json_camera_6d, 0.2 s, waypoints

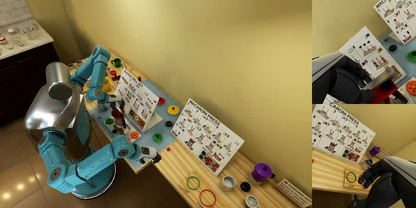R -34 271 931, 1 67 74, 99 -13 11, 36, tips 15 21 125, 24 72 126, 7 73 125. L -235 31 1242, 6 67 74, -75 52 -41, 11, tips 15 -34 124, 24 -59 126, 6 -60 125. Base. Camera 1199, 0 -67 -75
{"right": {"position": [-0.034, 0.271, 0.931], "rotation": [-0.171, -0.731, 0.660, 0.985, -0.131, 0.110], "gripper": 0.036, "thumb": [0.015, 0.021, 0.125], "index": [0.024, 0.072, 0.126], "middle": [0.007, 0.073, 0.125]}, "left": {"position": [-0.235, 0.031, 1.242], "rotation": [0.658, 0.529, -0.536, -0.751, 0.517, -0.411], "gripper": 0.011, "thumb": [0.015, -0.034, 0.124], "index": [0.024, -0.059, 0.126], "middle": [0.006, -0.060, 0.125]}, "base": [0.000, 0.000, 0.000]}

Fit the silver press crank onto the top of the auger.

{"right": {"position": [-0.034, 0.271, 0.931], "rotation": [-0.171, -0.732, 0.660, 0.985, -0.131, 0.111], "gripper": 0.036, "thumb": [0.015, 0.022, 0.125], "index": [0.024, 0.071, 0.126], "middle": [0.007, 0.073, 0.125]}, "left": {"position": [-0.235, 0.035, 1.246], "rotation": [0.658, 0.529, -0.536, -0.751, 0.518, -0.411], "gripper": 0.000, "thumb": [0.018, -0.048, 0.119], "index": [0.022, -0.050, 0.123], "middle": [0.006, -0.055, 0.122]}, "base": [0.000, 0.000, 0.000]}
